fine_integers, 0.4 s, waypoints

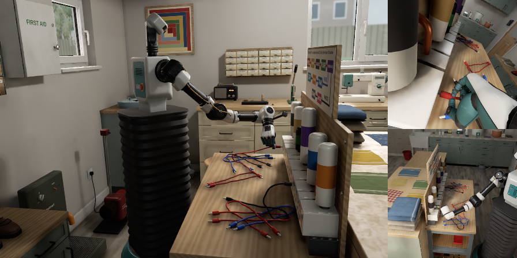R 473 -475 68, 13 -19 -97, -81 -59 1, 0, tips 18 38 105, 19 53 107, 6 45 63, -10 43 56, -22 42 51. Base. Camera -851 -1684 593, 53 82 -22, 83 -55 -4
47261,-47484,6754,26851,-13696,3053,0,1812,3800,10543,1906,5289,10713,640,4509,6263,-1008,4339,5579,-2186,4164,5060,0,0,0

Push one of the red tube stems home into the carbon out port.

48601,-48351,7143,26626,-12692,4635,0,2214,6348,8568,2526,2765,8643,639,4436,6287,-1020,4365,5561,-2148,4164,5058,-3,-5,4
